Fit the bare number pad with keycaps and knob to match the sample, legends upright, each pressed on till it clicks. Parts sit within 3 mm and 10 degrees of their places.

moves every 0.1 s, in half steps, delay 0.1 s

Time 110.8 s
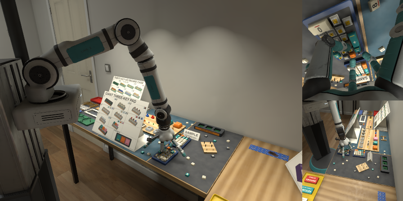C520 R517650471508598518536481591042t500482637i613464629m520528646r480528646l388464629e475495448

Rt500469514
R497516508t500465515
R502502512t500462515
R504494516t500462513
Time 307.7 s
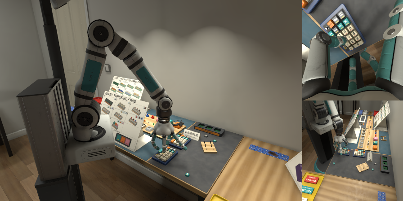C520 R513637456500600500440500420049t500463646i609464633m518525645r482525645l390464631e450496445

Rt500505498i503499497m498497499r502498499
Rt500515494i501500499m492489495r508489495l502501502
R498500496t500501500i504499496m501501500r499501500l499500499
R497500495i504499496m503504502r497504502
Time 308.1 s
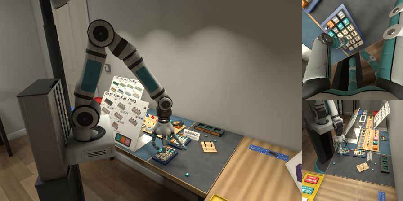C520 R513637456500600500440500420038t500472643i608465633m515521644r485521644l389464631e450496444

R497500495i506498494
R496500493i504499496
R494500492l497499497
R494500492i504499496
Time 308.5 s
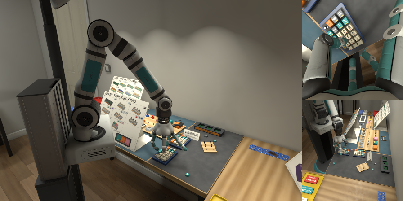C520 R513638455500600500440500420051t500466646i609465633m520527647r480527647l389464631e450496444

R495500494i504499496
R495500494i504499496
R494500492
R494502492
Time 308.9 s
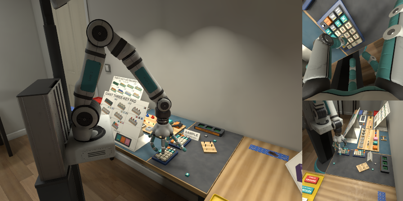C520 R512638454500600500440500420052t500466646i609465633m520528647r480527647l388464630e449495444

R494502492
R495500491
R495500491
R495500494
